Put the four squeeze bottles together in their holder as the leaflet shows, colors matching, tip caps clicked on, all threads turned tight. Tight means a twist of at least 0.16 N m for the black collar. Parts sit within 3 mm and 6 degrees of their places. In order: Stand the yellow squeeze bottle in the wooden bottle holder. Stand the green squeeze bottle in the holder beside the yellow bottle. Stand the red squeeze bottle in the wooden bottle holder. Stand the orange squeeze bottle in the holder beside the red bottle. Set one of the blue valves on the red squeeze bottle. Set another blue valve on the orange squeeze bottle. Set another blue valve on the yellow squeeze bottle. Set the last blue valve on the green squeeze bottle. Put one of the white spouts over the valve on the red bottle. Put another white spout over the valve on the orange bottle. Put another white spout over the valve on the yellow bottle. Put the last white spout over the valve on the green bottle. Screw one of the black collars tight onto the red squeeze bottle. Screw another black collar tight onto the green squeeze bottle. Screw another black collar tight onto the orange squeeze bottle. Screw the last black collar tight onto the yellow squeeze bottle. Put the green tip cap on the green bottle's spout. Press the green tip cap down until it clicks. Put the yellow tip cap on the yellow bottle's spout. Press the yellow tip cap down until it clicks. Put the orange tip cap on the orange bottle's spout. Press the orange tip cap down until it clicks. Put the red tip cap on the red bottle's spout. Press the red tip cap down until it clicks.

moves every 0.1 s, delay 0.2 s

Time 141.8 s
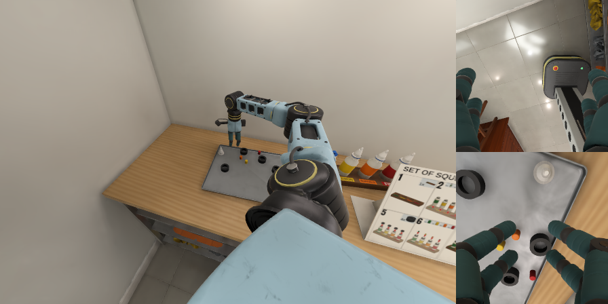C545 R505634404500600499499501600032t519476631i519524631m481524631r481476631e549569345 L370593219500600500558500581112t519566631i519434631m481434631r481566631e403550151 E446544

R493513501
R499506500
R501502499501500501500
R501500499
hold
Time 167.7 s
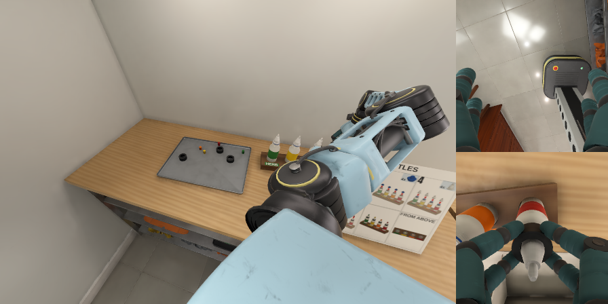C545 R630620377500600500589500455015t519485629i519516630m481520631r481480631e589543317 L369594219500600500558500581112t519566631i519434631m481434631r481566631e403550152 E446544

R501504499500548500500
R501504499499531500500
hold
hold
R500504499500502500500
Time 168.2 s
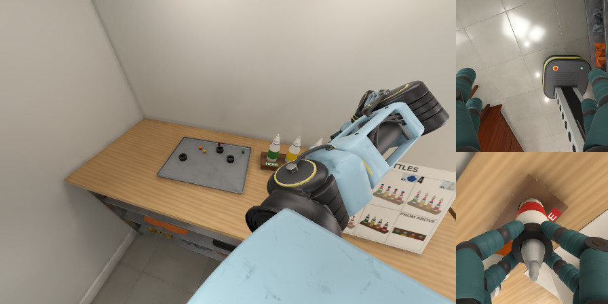C545 R630620377500600500544500410015t519485629i519516630m481520631r481480631e588543318 L369594219500600500558500581112t519566631i519434631m481434631r481566631e403550152 E446544

hold
hold
hold
R501499501t499516493m500470485
R500498502t499510496i500481492m500478491r500523491
Rt499498500i500498499m500494498r500506498e501502499
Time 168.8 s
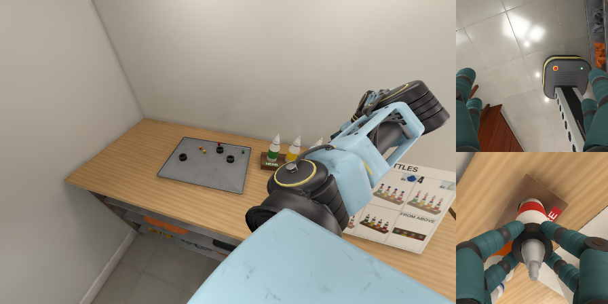C545 R630620377500600501542501409015t519485629i519516630m481520631r481480631e588542318 L369594219500600500558500581112t519566631i519434631m481434631r481566631e403550152 E446544

R500499500500498500500t499490501i500510501m500506500r500494500
R500499498500486500500t499489501i500511501m500508500r500493500
R500499498500471500500t499489501i500512501m500508500r500493500
R500499498500454499500t500495501r500496500
R500499499500441500500t500499500i500502500m500502500r500499500
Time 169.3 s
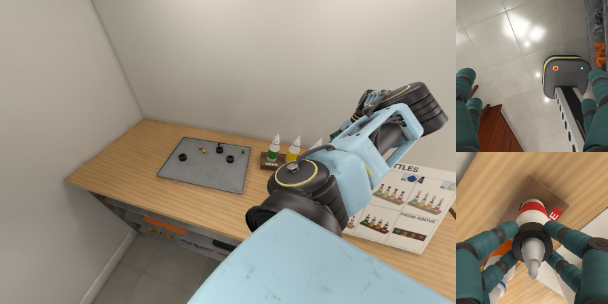C545 R630620377500600500550500413033t519475630i519524631m481525631r481475631e588543317 L369593219500600500558500581112t519566631i519434631m481434631r481566631e403550151 E446544

R500499499500434500500t500501500m500499500
R500500499500431500500
R500500499500431500500
R500500499500430500500i500499500
R500499499500430500500
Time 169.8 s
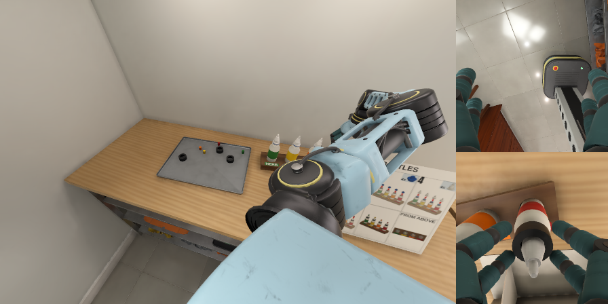C545 R630620377500600500599500483040t518472631i519528631m481527631r481473631e590546315 L369593219500600500558500581112t519566631i519434631m481434631r481566631e403550151 E446544

R500499499500430500500
R500499498500430500500
R500499499500430500500e501503497
R500499499500431500500
R500500499500431500500
